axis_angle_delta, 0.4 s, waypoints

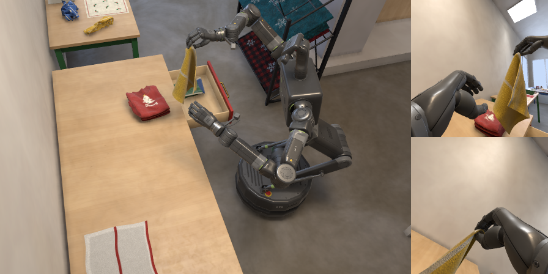R 620 -52 1242, 77 25 -59, 56 18 81, 0, tips 16 45 122, 20 57 125, 4 55 124, -12 52 122, -27 54 109. L 577 179 1070, 37 -86 -36, -69 0 -72, 32, tips 15 -23 124, 21 -70 125, 4 -70 125, -13 -71 122, -28 -72 109. Base. Camera 651 1399 2383, -6 -62 -78, -100 3 6

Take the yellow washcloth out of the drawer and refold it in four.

right position: 0.1 -0.5 0.8; rotation: 0.10 -0.20 -0.97 3.2; gripper: 0.1; thumb: 0.1 1.3 -0.6; index: 0.0 -1.1 -0.4; middle: 0.0 -0.3 -0.1; ring: 0.0 0.0 0.0; little: 0.0 0.0 0.0
left position: -1.1 -1.4 -1.6; rotation: -0.67 0.65 0.36 15.5; gripper: 3.0; thumb: 0.0 -0.1 0.0; index: 0.0 0.1 0.0; middle: 0.0 0.1 0.0; ring: 0.0 0.1 0.0; little: 0.0 0.1 0.0
